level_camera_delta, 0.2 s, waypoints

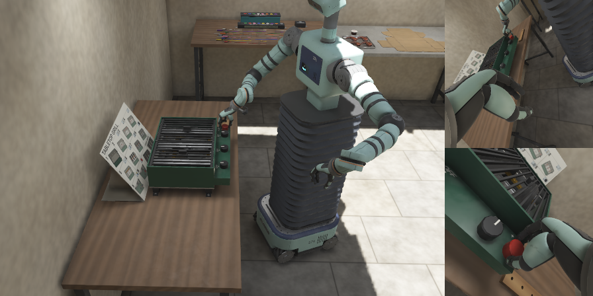R 24 1056 1623, 1 100 0, -100 1 1, 16, tips 10 20 104, 16 60 106, 5 38 53. L 374 919 1030, 0 100 1, 64 0 -77, 26, tips 13 -20 105, 18 -58 105, 4 -59 105. Base. Camera 1176, 1 59 81, 100 -1 0

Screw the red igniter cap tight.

R501501504501512500484t508513497i499481494m500500501 L500500500500500500501t500500500i500501499m500500500 B500500500
